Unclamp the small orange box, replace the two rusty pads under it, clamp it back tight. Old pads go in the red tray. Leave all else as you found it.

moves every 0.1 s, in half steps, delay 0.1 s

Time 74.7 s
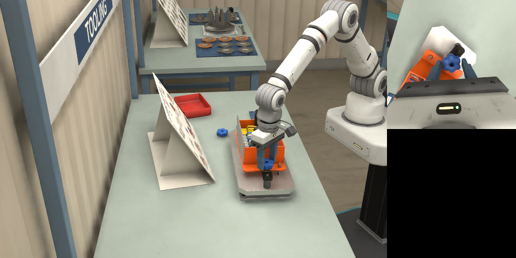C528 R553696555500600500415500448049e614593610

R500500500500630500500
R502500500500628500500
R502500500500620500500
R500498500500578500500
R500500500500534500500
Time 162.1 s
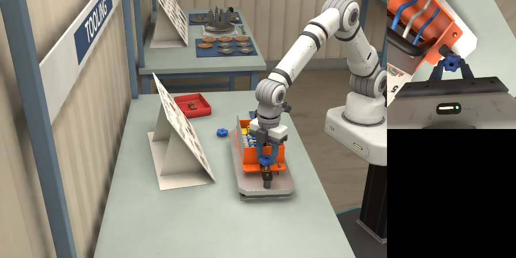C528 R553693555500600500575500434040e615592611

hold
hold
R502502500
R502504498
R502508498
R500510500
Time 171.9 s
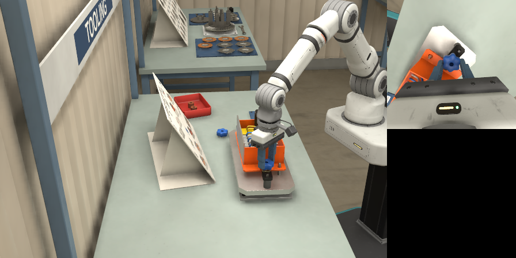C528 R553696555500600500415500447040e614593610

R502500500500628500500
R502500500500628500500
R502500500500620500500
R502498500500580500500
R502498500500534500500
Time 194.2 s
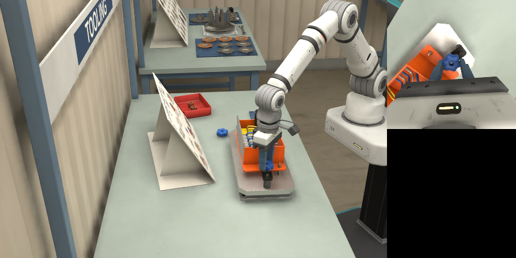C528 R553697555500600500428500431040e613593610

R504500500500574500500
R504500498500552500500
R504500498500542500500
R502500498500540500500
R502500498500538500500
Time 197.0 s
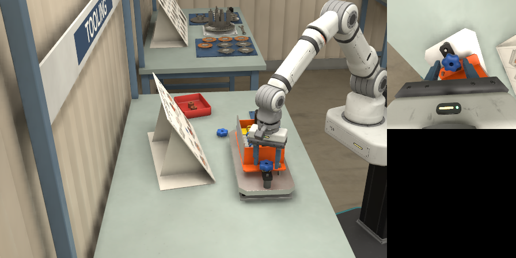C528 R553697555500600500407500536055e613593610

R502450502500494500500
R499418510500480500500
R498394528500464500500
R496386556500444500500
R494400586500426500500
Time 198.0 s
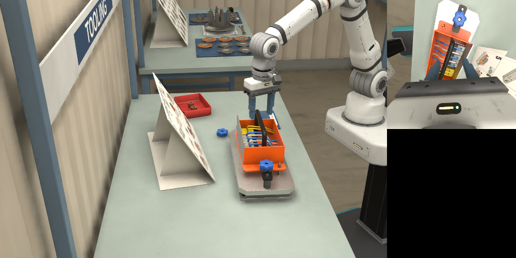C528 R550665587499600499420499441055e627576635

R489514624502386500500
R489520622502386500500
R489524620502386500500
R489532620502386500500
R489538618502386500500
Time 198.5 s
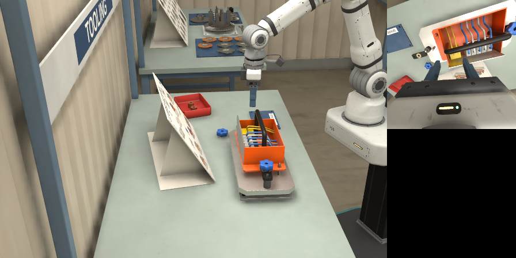C528 R547670618500600499505499400055e629574645

R489546618502386500500
R489556618502388500500
R489572618502390500500
R490588612502394502500
R491606596502404502500
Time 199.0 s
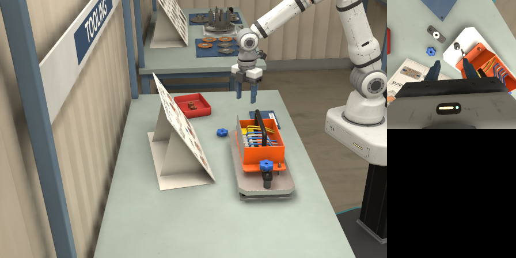C528 R545684647501600499585499447055e622576654

R492614574502420500500
R494612548502440500500
R496596526502458500500
R499566510502476502500
R500536504500490502500
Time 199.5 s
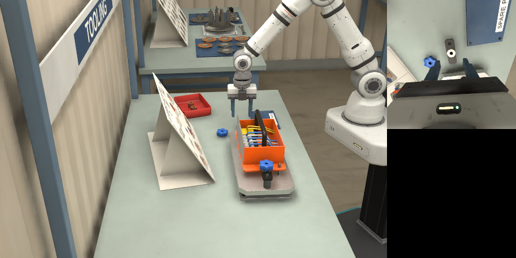C528 R543709661501600500600499500055e608584658

R500514500
R500504500500500500500
hold
hold
hold
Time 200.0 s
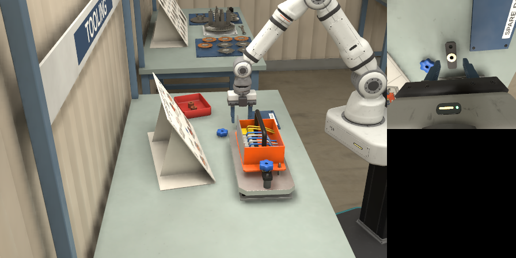C528 R543712662500600500600500503055e606585659

R500514500500500500490
R500530500
R500548498
R500552498
R500542498
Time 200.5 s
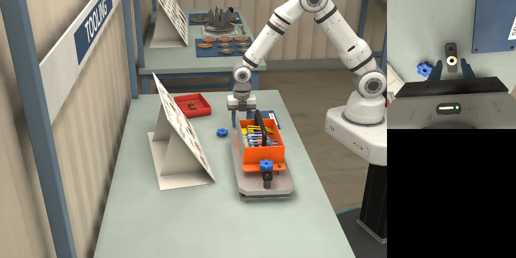C528 R543721661500600500600500503045e601589659

R500526500
hold
hold
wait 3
R500500500500500500460
R500500500500500500460
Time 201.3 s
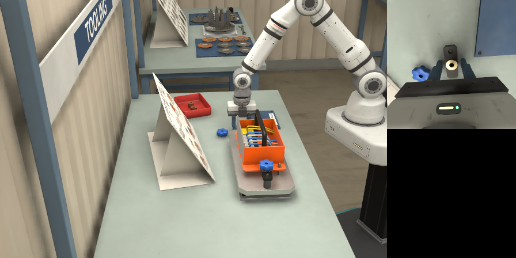C528 R543724661500600500600500503045e599590659

R500500500500500500460
R500500500500500500460
hold
hold
R500496500
R500488500
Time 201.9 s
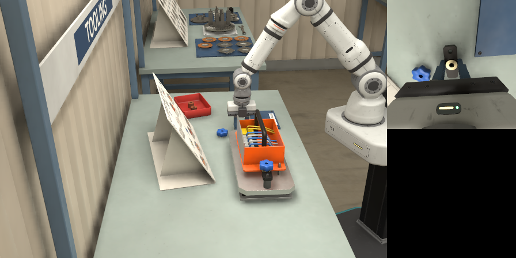C528 R543724661500600500600500503030e599590659

R500474500
R500456500
R502436498
R502422496
R503412490
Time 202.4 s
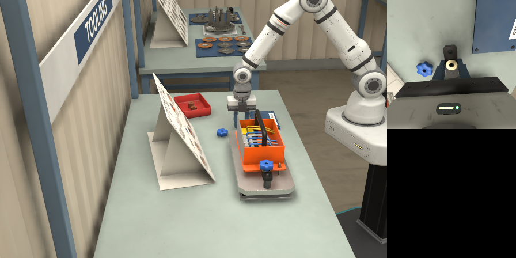C528 R543714661500600500600500503030e607585658

R505410484
R508414477
R511422465
R512440451
R517464439
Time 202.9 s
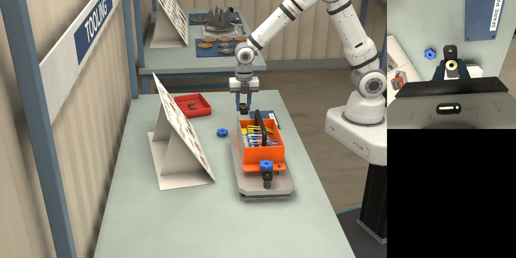C528 R545694655500600500600500503030e620577655

R519490431
R522508423
R520516425
R519516435
R513510455
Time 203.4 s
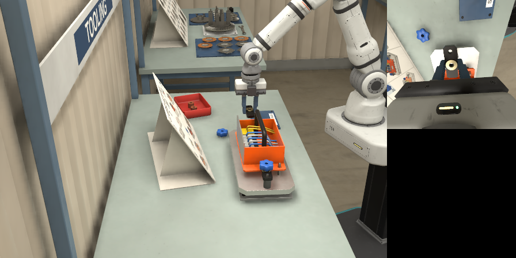C528 R550693637500600500600500503030e622576648

R508504471
R505502484
R503500492
hold
hold
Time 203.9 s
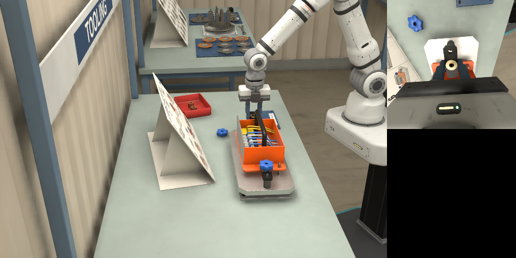C528 R551695632500600500600500503030e622576647

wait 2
R500500500
R500504500
R500506500
R500508500
R500510500
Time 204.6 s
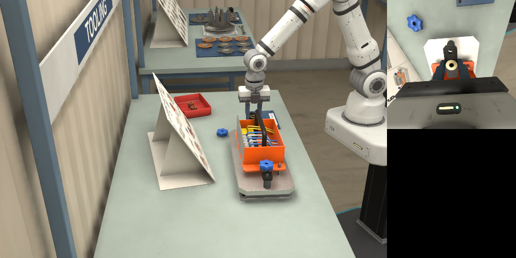C528 R551696632500600500600500503030e621577647

R502510500
R500510500
R500508500
R500510500
R500510500
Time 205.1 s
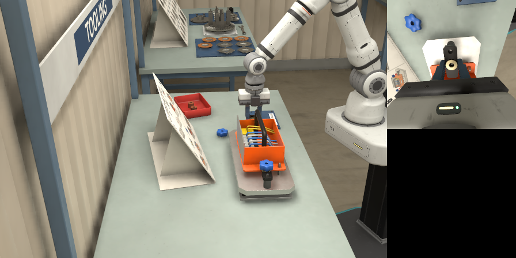C528 R551699632500600500600500503030e619578646

R500510500
R500508500
R500510500
R500510500
R500510500
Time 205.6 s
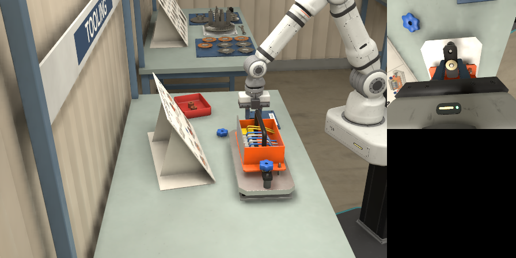C528 R551702632500600500600500503030e618579646

R500508500
R500508502
R500506502
R500504500
hold
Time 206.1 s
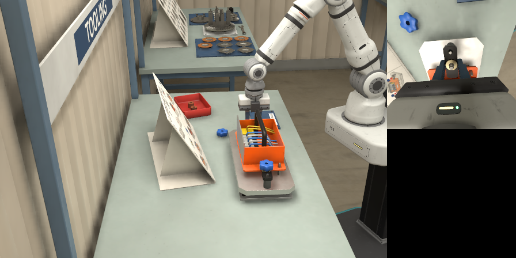C528 R551704632500600500600500503030e616579646

hold
hold
hold
hold
R500502500500500500526
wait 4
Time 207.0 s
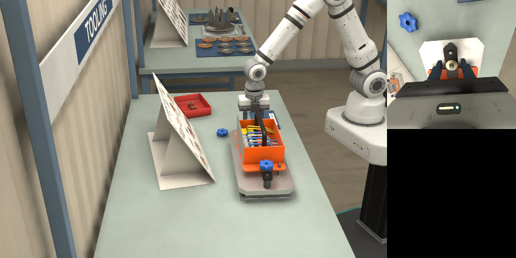C528 R551704632500600500600500503055e616579645

hold
R500492500
R500478500
R498454502
R496432506
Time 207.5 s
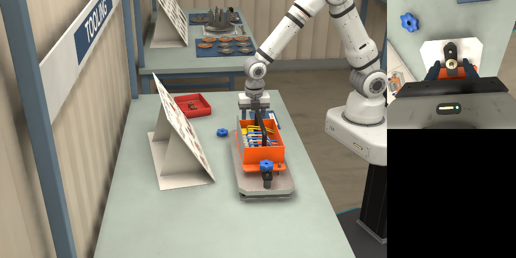C528 R551700632500600500600500503056e619578646

R483432517
R466452532
R444492546
R427532559
R423564566
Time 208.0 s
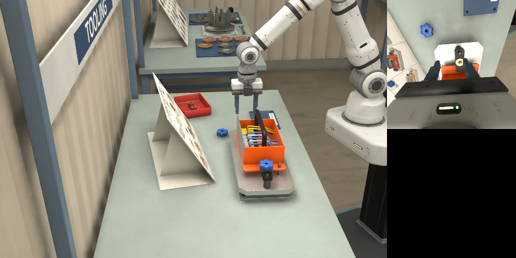C528 R541693640500600500600500503056e616579650

R421578566
R431576561
R442564550
R459544535
R474526520
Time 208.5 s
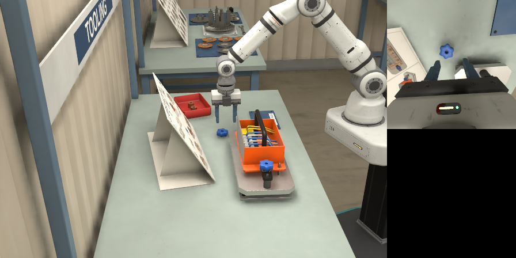C528 R525709654501600500600499503056e598592655

R487512509
R496506504
hold
hold
hold
hold
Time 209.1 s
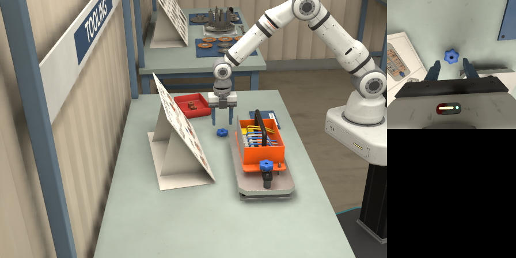C528 R523711655500600500600500503056e596593656

R500512500
R500528500
R500546500
R500552500500502500500
R502542500
R500524500
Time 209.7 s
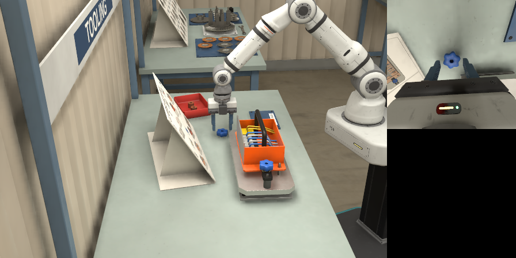C528 R524720655500600500600500502056e591598656

R500508500
hold
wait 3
R500500500500500500460
R500500500500500500460
R500500500500500500460
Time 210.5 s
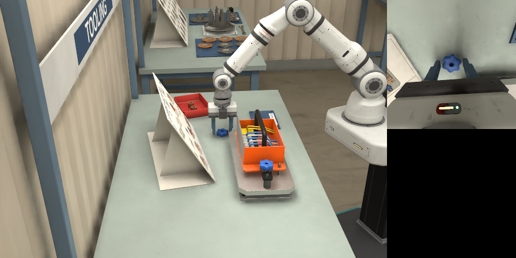C528 R524722655500600500600500502051e591599656

R500500500500500500460
R500500500500500500490
R500500500500500500490
R500494500500500500490
R500482500
R504460498
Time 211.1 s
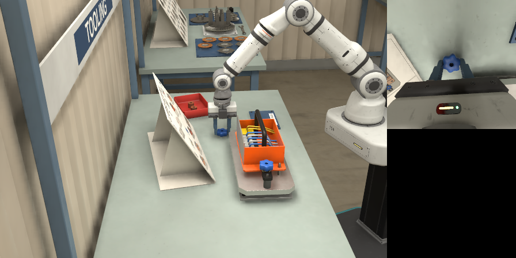C528 R523721655500600500600500502040e591598656

R508438495
R519420485
R534408470
R551412456500498500500
R568428443
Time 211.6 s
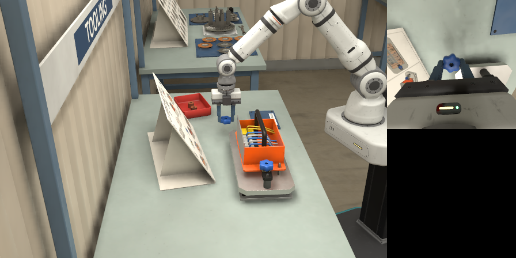C528 R530702650500600500600500502040e604586653

R577446436
R579458432
R573470437
R562482449
R543494465
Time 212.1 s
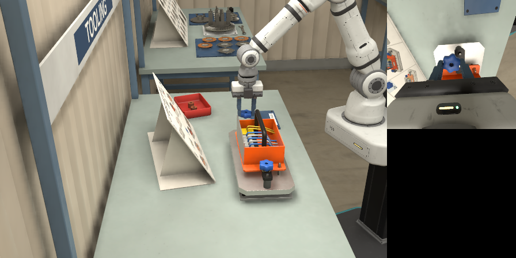C528 R548692635500600500600500503040e621577648

R526502480
R511506491
hold
hold
R500498500
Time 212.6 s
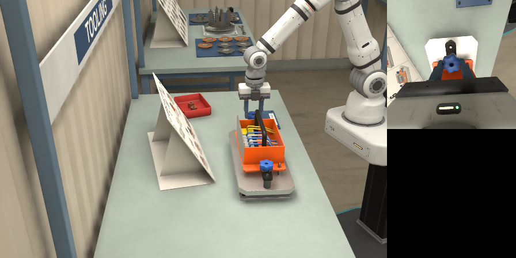C528 R551692632500600500600500503040e623576647

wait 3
R500502500
R500504500
R502508500
R500510500
R500512500
R500510500
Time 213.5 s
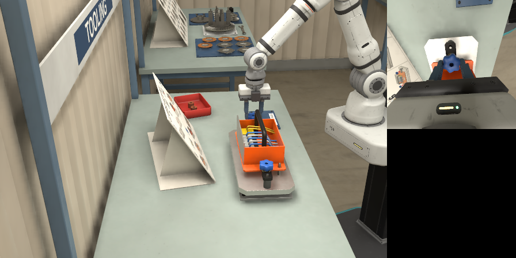C528 R551694632500600500600500503040e622576647

R502510500
R502508500
R500506500
hold
hold
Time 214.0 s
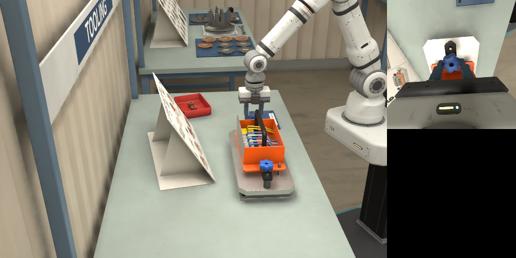C528 R551696632500600500600500503040e621577646

hold
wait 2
R500500502500546502500
R500502502500594502500
R500502502500622500500
R500502500500624500500
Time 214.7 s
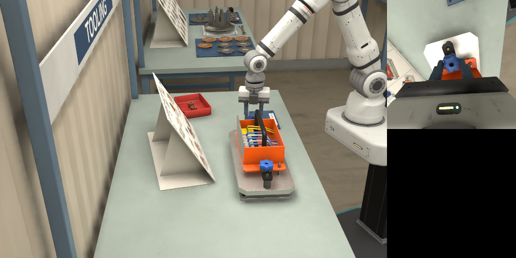C528 R551696632500600500593500463040e621577646

R500502500500624500500
R500502500500624500500
R502502500500624500500
R502502500500624500500
R502502500500624500500
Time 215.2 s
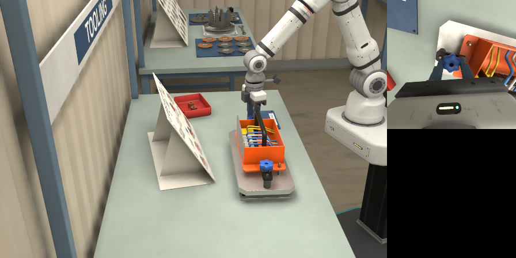C528 R551696632500600500512500401040e621577647

R502502500500622500500
R502502500500622500500
R502502500500624500500
R502502498500624500500
R500502498500624500500
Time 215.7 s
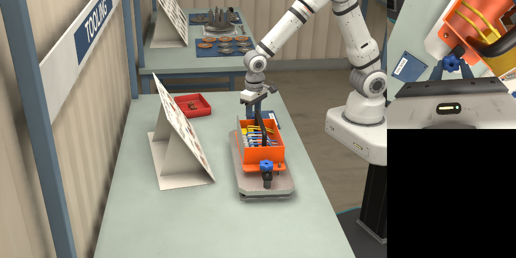C528 R551696632500600500419500441040e621577647

R500502498500624500500
R500502498500624500500
R500502498500622500500
R500502498500622500500
R500502498500624500500
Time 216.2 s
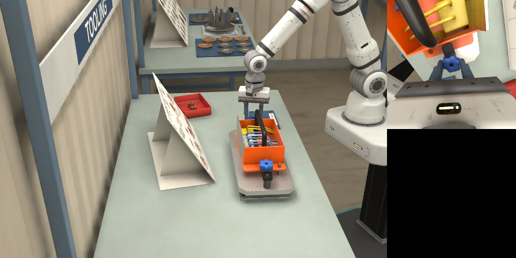C528 R551697632500600500409500542040e621577647

R500502498500616500500
R500502498500576500500
R498502498500532500500
hold
hold
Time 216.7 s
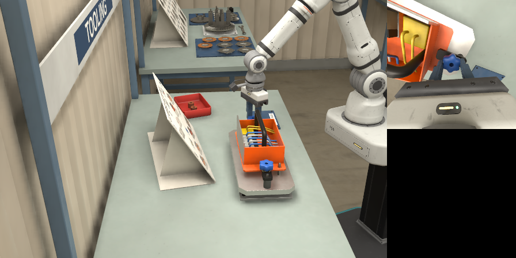C528 R551697632500600500454500589040e621577646

R500500500500500500500
hold
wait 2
R500500500500500500514
R500500500500500500509
hold
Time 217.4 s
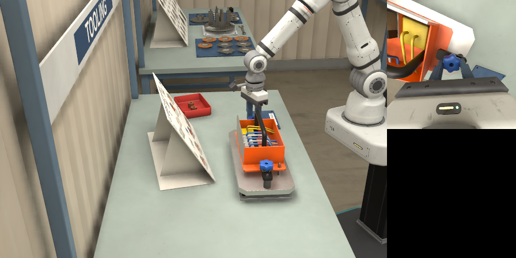C528 R551697632500600500455500589043e621577647

hold
R500500500500496500500
R500500500500460500500
R500502500500412500500
R500502500500380500500
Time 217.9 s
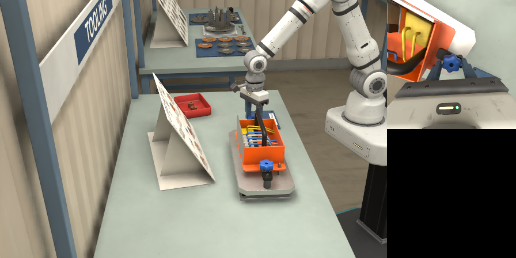C528 R551697632500600500432500573049e621577647

R500502500500372500500
R500500500500372500500
R500498500500372500500
R500498500500372500500
R500500500500372500500
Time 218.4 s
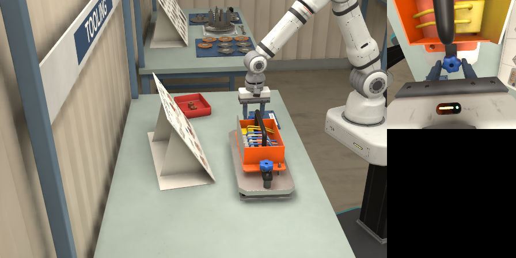C528 R551697632500600500404500472049e621577646

R500500500500372500500
R500500500500372500500
R500498500500372500500
R500500500500372500500
R500500500502372500500
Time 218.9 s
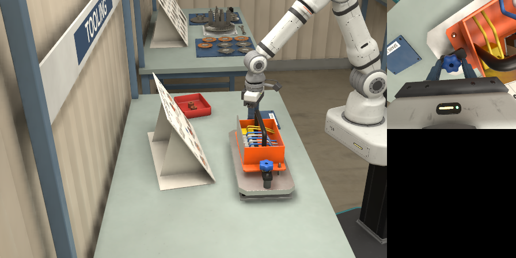C528 R551697632500600500482500402049e621577647

R500500500502372500500
R500498500500372500500
R500498500500372500500
R500500500500372500500
R502500500502372500500
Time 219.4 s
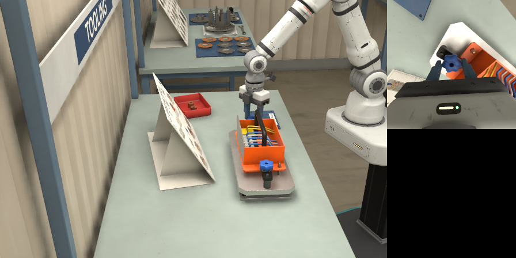C528 R551697632500600500580500440049e621577646

R500500500500372500500
R500498500500372500500
R500500500500372500500
R500500500500372500500
R500500500500372500500
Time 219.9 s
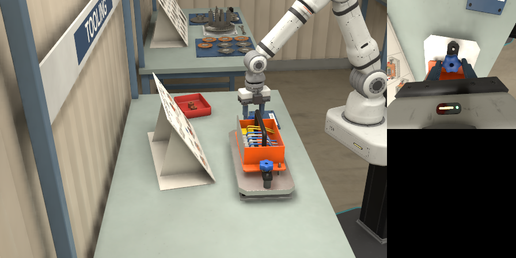C528 R551697632500600500589500545049e621577647

R500498500500372500500
R500498500500372502500
R500500500500376502500
R500500502500412500500
R500500500500458500500
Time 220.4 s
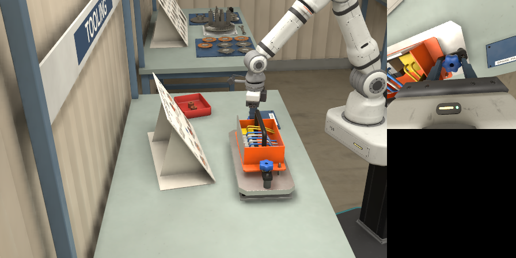C528 R551697632500600500509500600049e621577647

hold
R502500500
hold
R500500500500502500460
R500500500500500500460
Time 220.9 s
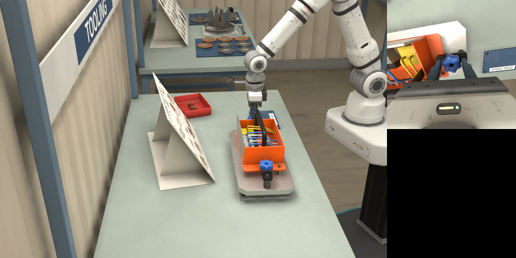C528 R551697632500600499505501600049e621577647

R500500500500500500460
R500500500500500500460
R500498500500500500490
R500498500500500500490
R500498500500520500490
R500500500500564500500
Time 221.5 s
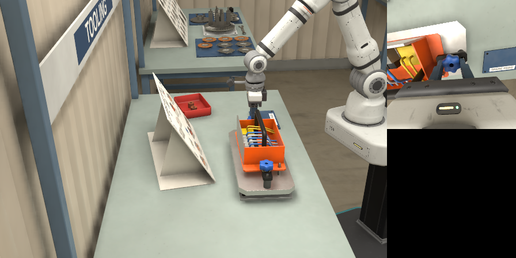C528 R551697632500600500505500600040e621577647

R500500500500604500500
R500500500500624500500
R500500500500628500500
R500500500500628500500
R500500500500628500500
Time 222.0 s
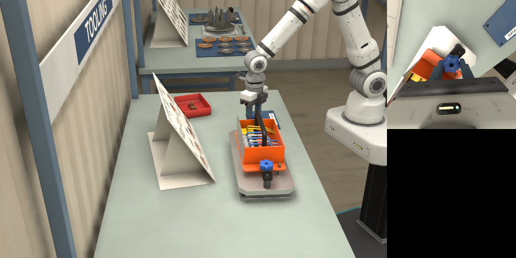C528 R551697632500600500583500556040e621577646

R500500500498628500500
R500500500498630500500
R500500500500630500500
R500500500498628500500
R500500500498628500500
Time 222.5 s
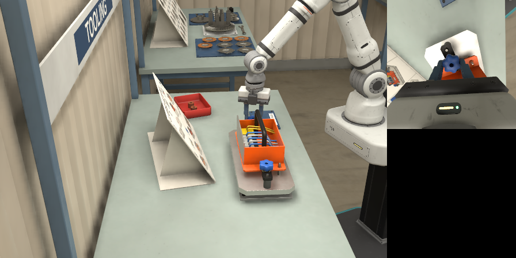C528 R551697632500600501587500450040e621577646

R500500500500628500500
R500500500500628500500
R500500500500628500500
R500500500500628502500
R500500500500628502500
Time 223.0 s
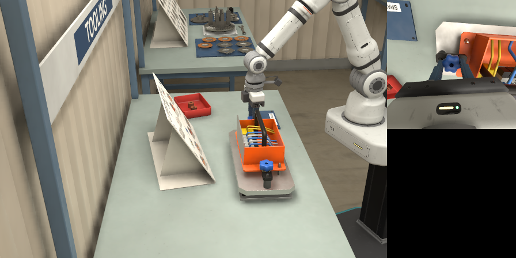C528 R551697632500600501495501400040e620577646

R500500500500628500500
R500500500500628502500
R500500500500628502500
R500500500500628500500
R500500500500630500500
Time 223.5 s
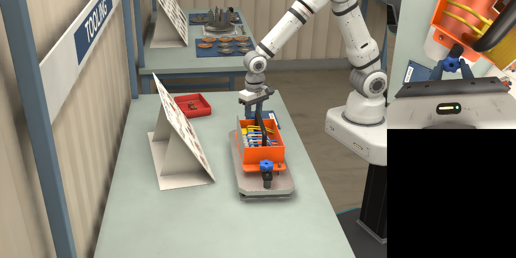C528 R551697632501600500408501460040e620577646

R500500500500630502500
R500500500500628502500
R500500500500628500500
R500500500500628500500
R500498500500610500500
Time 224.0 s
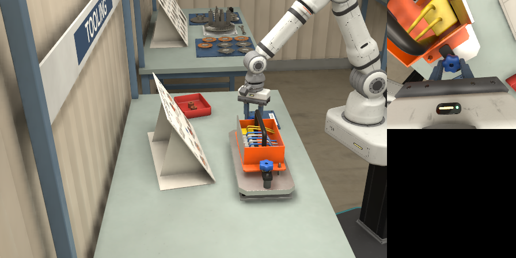C528 R551697632501600500423501564040e620577647

R500498500500564500500
hold
hold
R500498500500500500514
R500498500500500500509
